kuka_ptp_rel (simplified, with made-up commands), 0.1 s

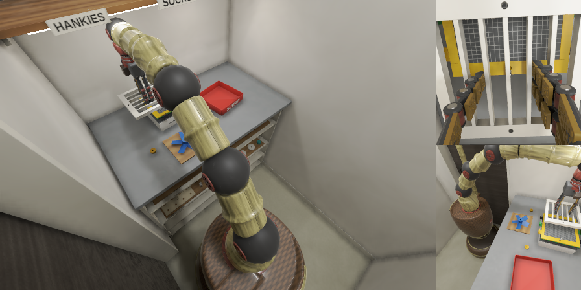R joints 4 40 9 47 0 83 -94, 793 -50 965, 1 -1 -100, -100 -1 -1, 61. Torso joints 29. Base. Camera 36 143 1512, 45 -39 -80, -65 -76 0

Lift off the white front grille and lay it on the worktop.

PTP_REL {A1 -1.82, A2 0.11, A3 -0.04, A4 -0.09, A5 -0.03, A6 0.02, A7 1.83}
GRIP(51.5)
